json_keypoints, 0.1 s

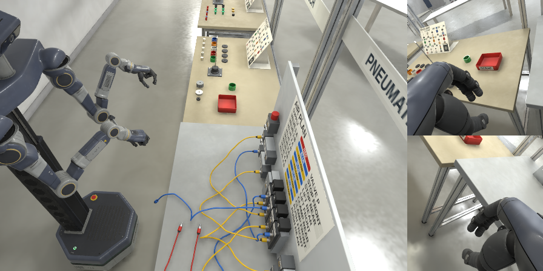R 381 157 931, -3 12 -99, 85 53 3, 27, tips 15 26 124, 24 68 126, 6 68 126, -10 40 66, -21 39 60. L 407 453 1104, 32 -8 -94, -77 -60 -21, 27, tips 15 -26 124, 23 -68 125, 6 -68 126, -10 -41 66, -22 -39 60. Base. Camera 745 -732 1981, -2 68 -74, 100 5 2
{"right": {"points": [385.1, 142.4, 1050.2, 361.1, 144.2, 930.3, 401.0, 169.0, 931.9], "thumb": [15.1, 26.1, 124.2], "index": [23.6, 68.0, 125.9], "middle": [6.3, 68.3, 125.6], "ring": [-9.9, 40.2, 66.0], "little": [-21.0, 39.4, 59.6]}, "left": {"points": [368.1, 463.4, 1217.3, 388.6, 439.3, 1099.2, 425.1, 467.4, 1109.2], "thumb": [15.2, -25.6, 124.5], "index": [23.5, -67.7, 125.4], "middle": [6.5, -67.9, 125.7], "ring": [-10.1, -40.6, 66.3], "little": [-21.6, -38.7, 59.5]}, "base": [0.0, 0.0, 0.000]}

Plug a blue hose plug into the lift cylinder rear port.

{"right": {"points": [388.5, 142.7, 1048.7, 364.0, 144.5, 928.9, 404.1, 169.4, 930.4], "thumb": [15.2, 25.8, 124.2], "index": [23.6, 67.9, 125.9], "middle": [6.3, 68.7, 125.1], "ring": [-9.9, 40.2, 66.7], "little": [-20.7, 39.4, 59.7]}, "left": {"points": [372.3, 463.9, 1215.8, 392.3, 439.7, 1097.6, 428.9, 467.9, 1107.4]}, "base": [-1.9, 0.3, 0.000]}
